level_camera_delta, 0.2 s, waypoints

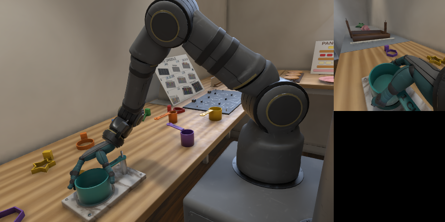R -221 341 454, 3 75 -66, -100 0 -5, 81, tips 13 -15 100, 18 89 104, 3 81 105. Base. Camera 1254, -2 33 94, 100 7 0

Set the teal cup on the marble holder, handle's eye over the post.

R500494503500500500500t500499499i500501500m500501500
